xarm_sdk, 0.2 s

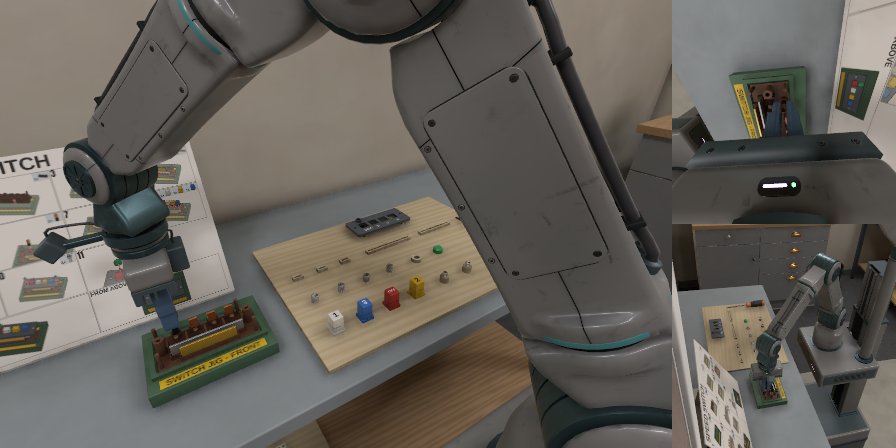R 459 316 918, 1 0 -100, 100 0 1, 7. Camera 14 280 1270, 77 -41 -49, -49 -87 -4
arm.set_servo_cartesian([459.1, 315.7, 918.4, 179.6, 0.2, 89.8])
arm.set_gripper_position(54)

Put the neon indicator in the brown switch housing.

arm.set_servo_cartesian([459.4, 315.6, 913.3, 179.6, 0.2, 89.8])
arm.set_gripper_position(4)
